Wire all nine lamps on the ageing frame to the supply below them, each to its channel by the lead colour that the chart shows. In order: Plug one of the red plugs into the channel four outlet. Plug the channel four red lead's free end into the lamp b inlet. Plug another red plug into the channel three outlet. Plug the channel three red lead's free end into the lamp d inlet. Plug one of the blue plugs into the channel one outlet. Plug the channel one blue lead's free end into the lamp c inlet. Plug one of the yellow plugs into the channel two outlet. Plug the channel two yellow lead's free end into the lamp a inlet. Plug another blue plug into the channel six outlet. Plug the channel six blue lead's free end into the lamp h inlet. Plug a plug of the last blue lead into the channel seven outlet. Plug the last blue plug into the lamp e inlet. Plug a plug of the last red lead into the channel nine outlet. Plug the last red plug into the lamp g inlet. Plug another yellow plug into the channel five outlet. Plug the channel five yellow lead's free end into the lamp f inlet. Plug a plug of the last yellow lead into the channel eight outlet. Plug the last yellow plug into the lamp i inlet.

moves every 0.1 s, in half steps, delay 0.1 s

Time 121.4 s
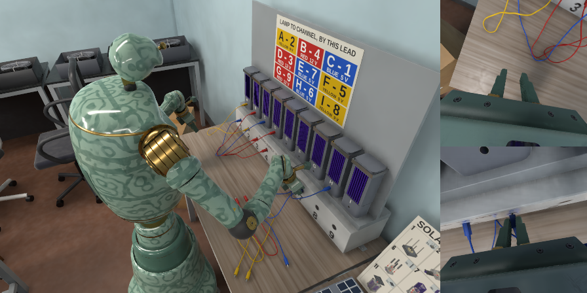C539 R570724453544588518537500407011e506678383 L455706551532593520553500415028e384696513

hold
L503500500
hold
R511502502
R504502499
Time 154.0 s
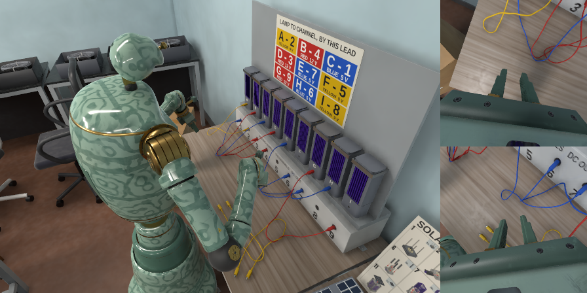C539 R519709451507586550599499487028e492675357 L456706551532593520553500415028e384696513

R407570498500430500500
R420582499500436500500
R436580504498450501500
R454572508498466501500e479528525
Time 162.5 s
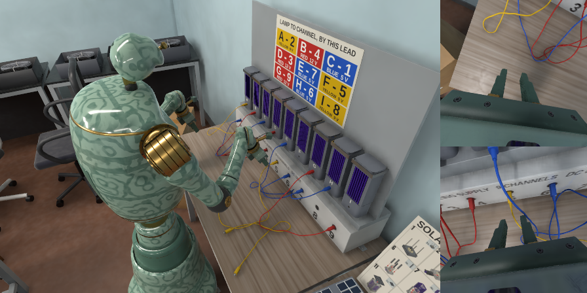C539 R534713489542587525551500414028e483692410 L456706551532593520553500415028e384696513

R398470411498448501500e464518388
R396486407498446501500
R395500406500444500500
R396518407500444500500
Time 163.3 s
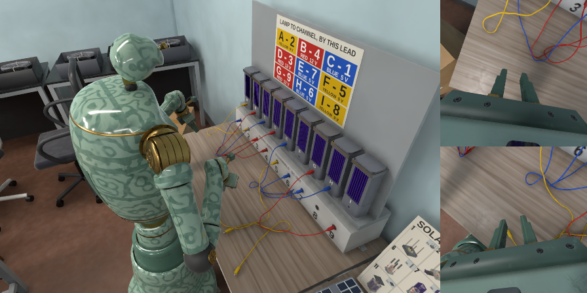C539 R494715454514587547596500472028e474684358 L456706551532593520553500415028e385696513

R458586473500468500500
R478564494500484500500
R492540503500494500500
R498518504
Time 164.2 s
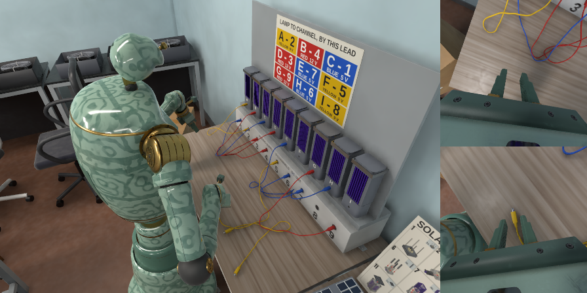C539 R485735448502587550600500496028e472679350 L456706551532593520553500415028e385696513

R503528510
R500526507
R500518503
R500510500
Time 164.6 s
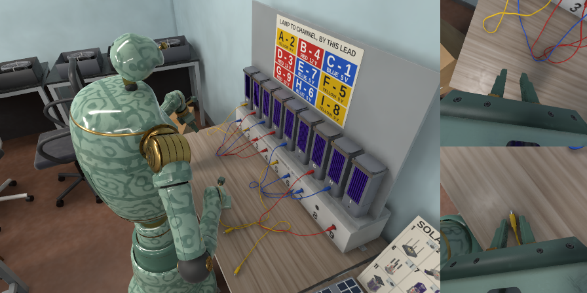C539 R485741450502587550600500496024e472681353 L456706551532593520553500415028e385696513

R500504500
R500504500500500500485
hold
hold
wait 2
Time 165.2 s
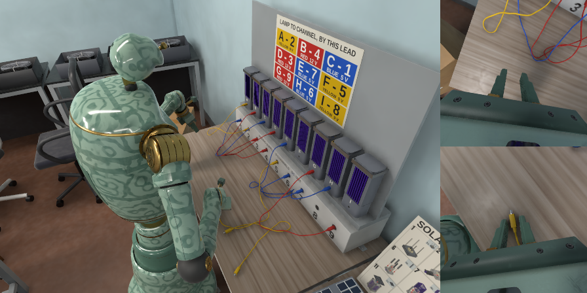C539 R485741450502586550600500496024e471681352 L456706551532593520553500415028e385696513

hold
hold
hold
hold
R498504501500500500494
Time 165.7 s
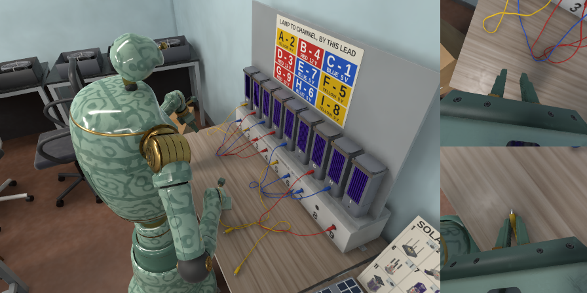C539 R485741450502587550600499496011e471681352 L456706551532593520553500415028e385696513

R498504501500500500494
R498504501498500501494
hold
hold
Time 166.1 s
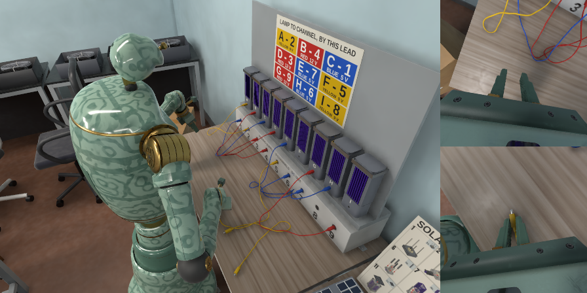C539 R485741450502587550600500496011e471681353 L456706551532593520553500415028e385696513

R498504501501500502500
hold
hold
R498488501
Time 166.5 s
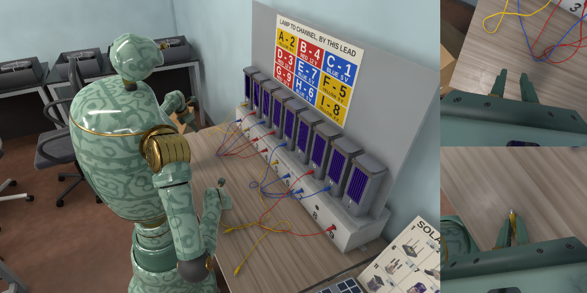C539 R485741450502587550600500496011e472681352 L456706551532593520553500415028e385696513

R501468502500502500500
R516436505500510500500
R533410511500520500500e501506509
R554396520500534500500
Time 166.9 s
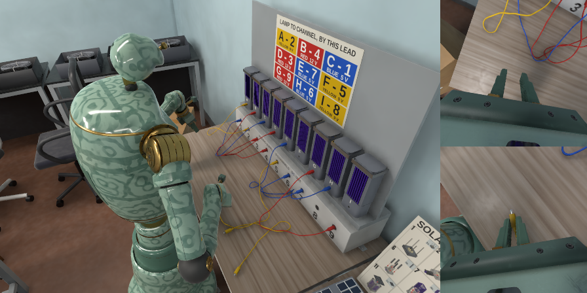C539 R488732451504587550600500491011e472680353 L456706551532593520553500415028e385696513

R572394524500546500500
R589408532500552500500
R602430535499552498500
R617458539499552498500
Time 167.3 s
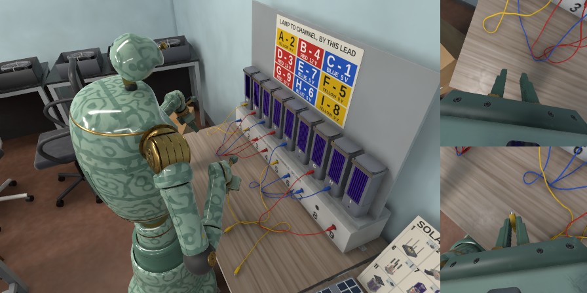C539 R501713455518586547593500463011e475686362 L456706551532593520553500415028e385696513

R628480543500554500500
R632488545500554500500
R633486544499554498500
R632478543499552498500
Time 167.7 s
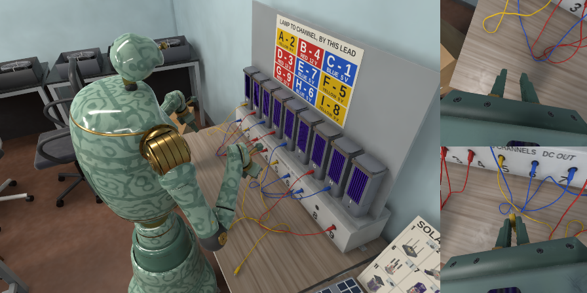C539 R527707464534587536572501431011e484692385 L456706551532593520553500415028e385696513

R625470543500548497500
R614472541500540497500
R597478536500528497500
R569488524500516497500
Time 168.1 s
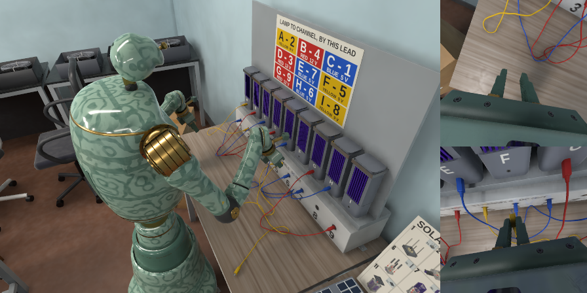C539 R554702474544587522544500410011e495687407 L456706551532593520553500415028e385696513

R541494515
R519496506
hold
hold
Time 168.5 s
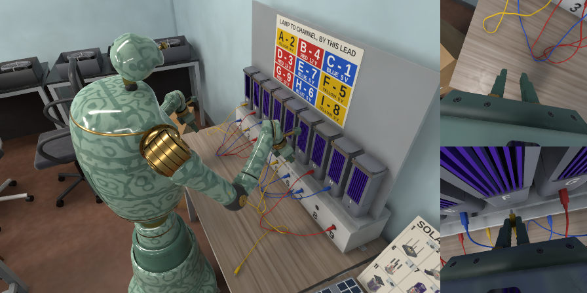C539 R564701478546587518537500407011e501683413 L456706551532593520553500415028e384696513

hold
R504498502500500503500
R509498506499500506500
R512498506499500506500
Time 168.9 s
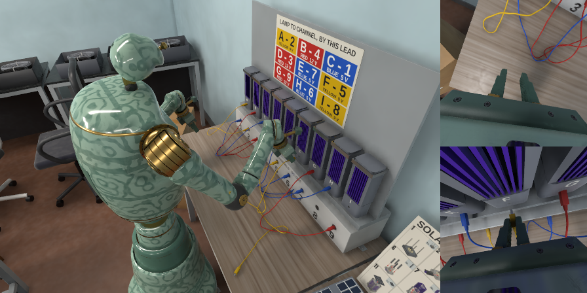C539 R565701478545588518537500407011e502682415 L456706551532593520553500415028e385696513

R514498505
R512498503
R512498503
R514498505
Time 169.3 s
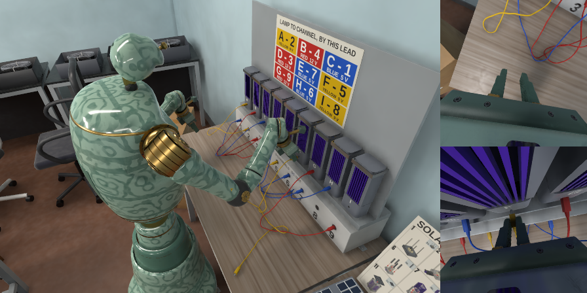C539 R568700479544588518537500407011e503680416 L456706551532593520553500415028e385696513

R516500505
R516500505
R519500506500500497500
R516500505
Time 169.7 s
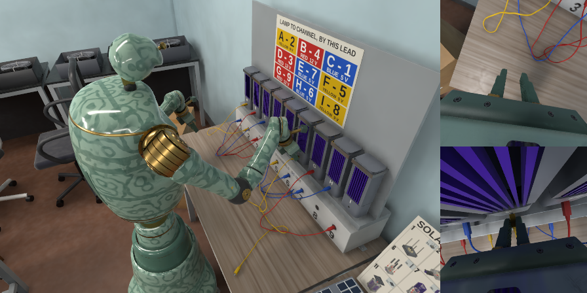C539 R570700480543589518538500407011e505679417 L456706551532593520553500415028e384696513

hold
hold
hold
R503500500
R499500498
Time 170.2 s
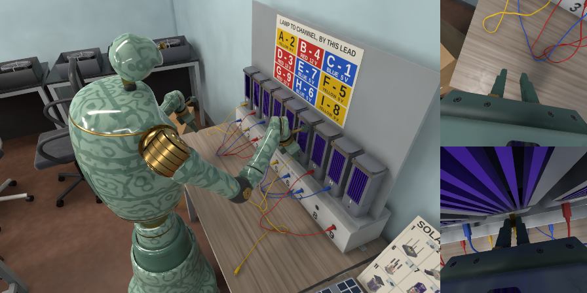C539 R570700480543589517538500407011e505678418 L455706551532593520553500415028e384696513

R496500498
hold
hold
R497500500500500500517
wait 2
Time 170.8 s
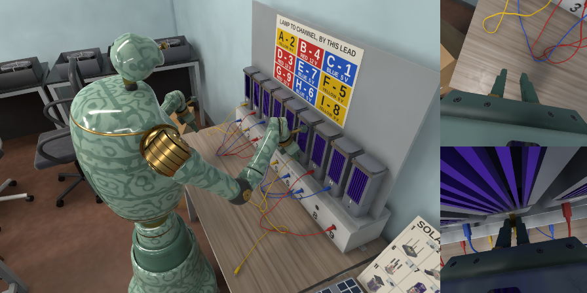C539 R570700480544588518538500407011e504679417 L456706551532593520553500415028e385696513

R496500498
hold
hold
R499498498
R490492497
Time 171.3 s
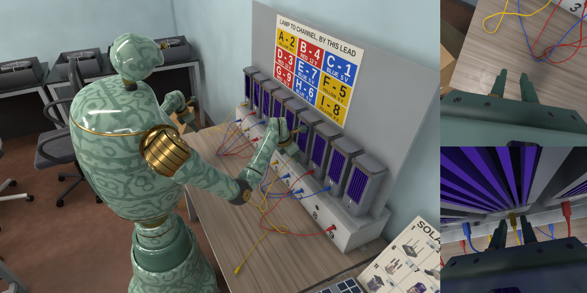C539 R569700480544588518538500407028e504680416 L456706551532593520553500415028e384696513

R477486492e494508495
R455478483500494500500e482518486
R437476474500484500500e469526478
R424488473500464500500e466530456
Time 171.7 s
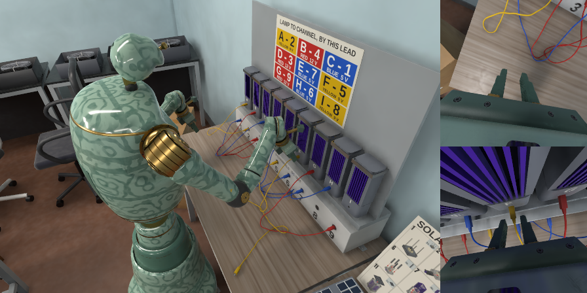C539 R564698478544588519539500408028e502682415 L456707551532593520553500415028e385696513

R420506474500446500500e471526432
R421520473500434500500
R422526475500428500500
R429532480498424501500
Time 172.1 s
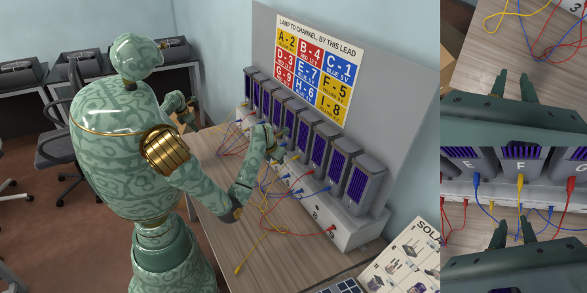C539 R546699471533587536574500432028e495688396 L456706551532593520553500415028e384696513

R435536485500424500500e490500435
R440536492501424502500e491498450
R441532493501424502500e499494461
R436526490501424502500e504492468
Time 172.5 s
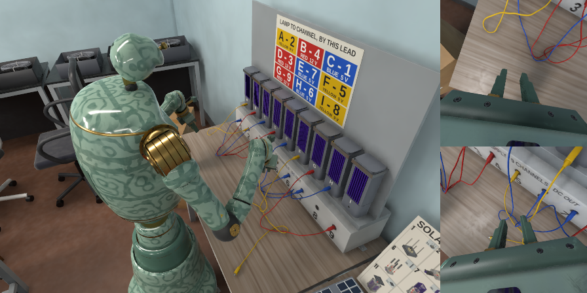C539 R532706469509587548598499482028e493687385 L456706551532593520553500415028e384696513

R432526485501424502500e503492473
R438538486501424502500e500496483
R446554487501426502500e499500498
R452564488501426502500e499504508
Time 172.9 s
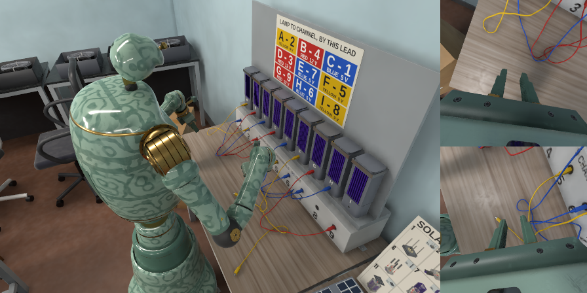C539 R519714466482587546593500537028e493687381 L456706551532593520553500415028e385696513

R456568490501430502500e498506518
R462568495501444502500e490510524
R467566502500462500500
R476552505499480498500
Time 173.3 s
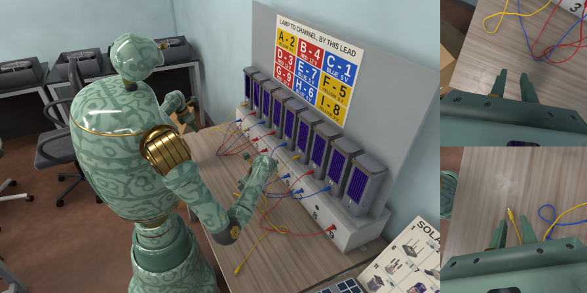C539 R510728465462586533566500575028e491689386 L456706551532593520553500415028e385696513

R486534505
R494516502
hold
hold
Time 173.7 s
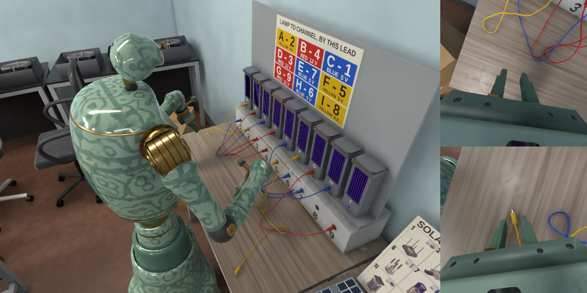C539 R507735465461587531562500578028e489690388 L456706551532593520553500415028e385696513

hold
R500512503500498500496
R496524505500496500500
R494528505
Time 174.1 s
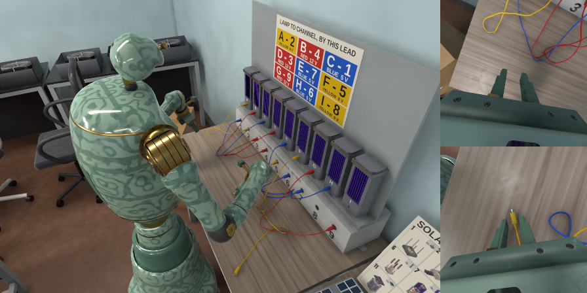C539 R507738466460587530561500579024e489690389 L456706551532593520553500415028e385696513

R494524505
R497518502
R498512501
hold
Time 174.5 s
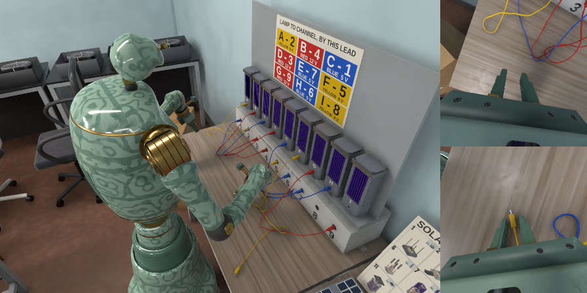C539 R506741467460587530561500579023e487691390 L456706551532593520553500415028e385696513

R499504498500500500486
hold
hold
hold
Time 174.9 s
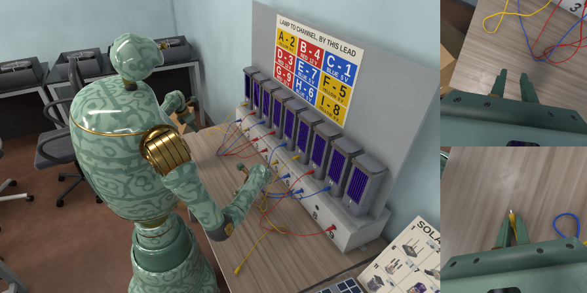C539 R506741466460587531561500579012e487691390 L456706551532593520553500415028e385696513

R498504501500500500494
R498504501500500500494
R498504501500500500494
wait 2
R498488501
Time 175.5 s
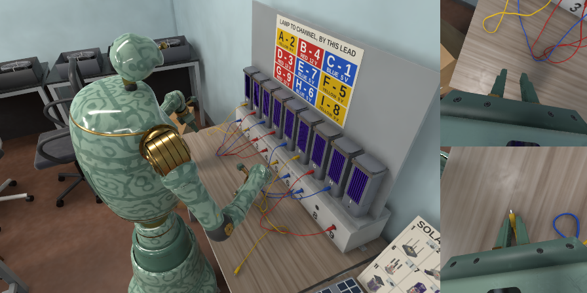C539 R507741466460587531561500579011e487691390 L456706551532593520553500415028e385696513

R500468500500504500500e503498493
R511438492500516500500e508492477
R522418479500530500500e517484458
R537408469501548502500e515480442
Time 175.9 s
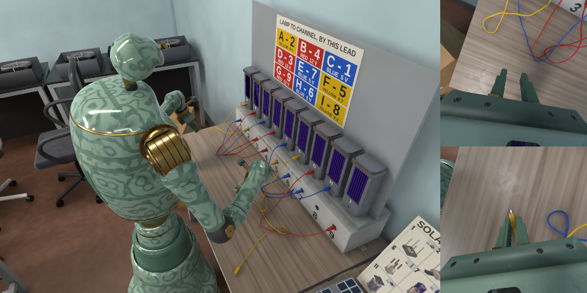C539 R509730465465587535570499571011e489689385 L456706551532593520553500415028e385696513

R550408459500564503500e509478434
R559414452500572503500e504476433
R564424449501576502500e499476437
R573446440500576500500e489482444
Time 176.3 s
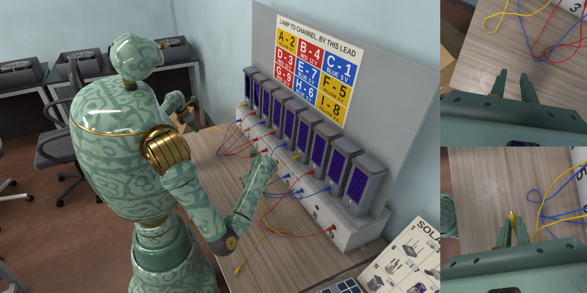C539 R519713456483587547594500535011e490686374 L456706551532593520553500415028e384696513

R582470433500576500500e480488455
R586486428500576500500e473494463
R587496422500578500500e470498472
R586504418499578498500e471502484
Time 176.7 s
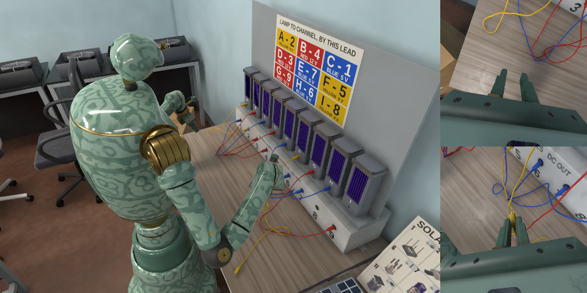C539 R539707440514586549596501472011e485683362 L456706551532593520553500415028e385696513

R586510418499576498500e473508497
R585522423499576498500e479516515
R587536432497576500500e488522531
R589544446497572500500e501522546
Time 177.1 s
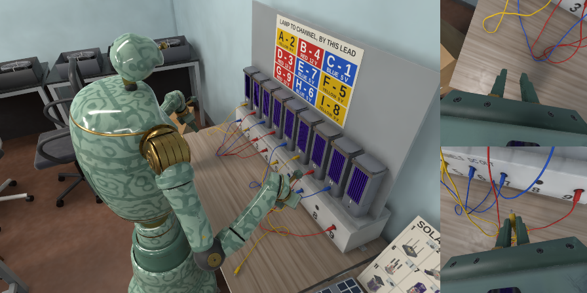C539 R555711425535587536571501430011e481684363 L456706551532593520553500415028e385696513

R587548459499562498500e514520554
R577544487499542498500
R563538511499522498500
R535526531499510498500
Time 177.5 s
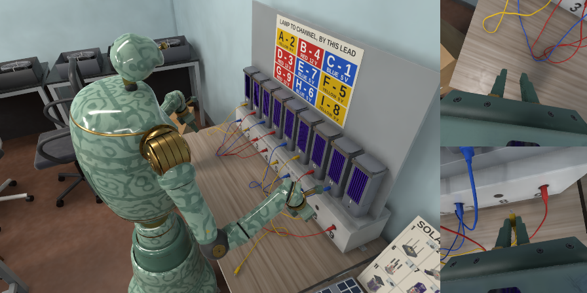C539 R574721420545587520539500408011e486688375 L456706551532593520553500415028e385696513

R508520541
R494512536
R493506525
R497504512
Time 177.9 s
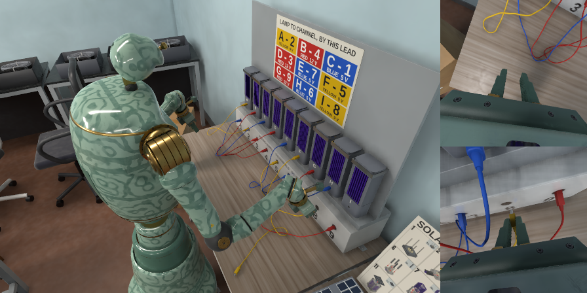C539 R574724427546587518537500407011e487689381 L456706551532593520553500415028e385696513

R498502504
hold
hold
R504498502
R508496504
